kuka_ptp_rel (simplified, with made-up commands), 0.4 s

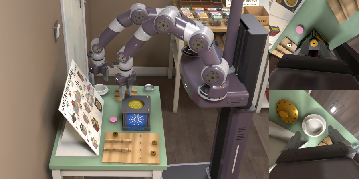R joints 3 56 16 65 0 43 -134, 565 -213 70, 0 0 -100, -74 -67 0, 92. L joints -26 29 28 86 0 37 148, 436 5 133, -1 1 -100, -85 -53 0, 32. Torso joints 758. Base. Camera 552 1551 1213, -9 -82 -56, -100 9 1

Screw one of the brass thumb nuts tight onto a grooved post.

R: PTP_REL {A1 0.00, A2 -0.06, A3 0.03, A4 0.06, A5 0.00, A6 -0.04, A7 0.00}
L: PTP_REL {A1 0.02, A2 0.04, A3 0.00, A4 -0.01, A5 0.04, A6 0.10, A7 -0.66}
L: GRIP(17.5)
